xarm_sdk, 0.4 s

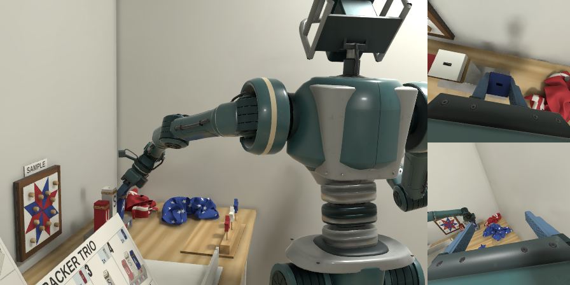R 573 -163 366, 61 79 -7, 78 -62 -10, 110. L 623 527 118, 15 59 -79, 92 -37 -10, 38. Base. Camera -960 571 582, 96 -23 -17, -23 -97 3
right.set_servo_cartesian([572.8, -163.1, 366.4, -125.2, -83.1, -2.9])
right.set_gripper_position(850)
left.set_servo_cartesian([623.4, 527.0, 118.1, -172.9, -36.9, 63.7])
left.set_gripper_position(292)
base.move(0.0, 0.0, 0.0)

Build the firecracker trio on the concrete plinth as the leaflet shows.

right.set_servo_cartesian([573.3, -162.8, 366.0, -125.4, -83.1, -2.7])
left.set_servo_cartesian([620.8, 532.1, 109.1, -177.1, -33.7, 65.9])
left.set_gripper_position(223)
base.move(0.1, 0.0, 0.0)
